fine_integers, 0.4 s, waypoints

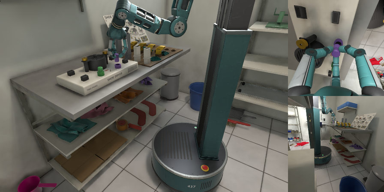R 452 49 922, 12 -5 -99, -60 79 -11, 19, tips 0 -17 151, 15 9 152, -16 9 151. Base. Camera 204 947 1199, 10 -86 -50, -99 -10 -2
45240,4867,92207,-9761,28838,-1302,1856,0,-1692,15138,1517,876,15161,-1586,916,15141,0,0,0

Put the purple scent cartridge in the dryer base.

45058,4860,90209,-9950,28982,-996,390,0,-632,14648,124,38,14377,-188,74,14361,11,0,1
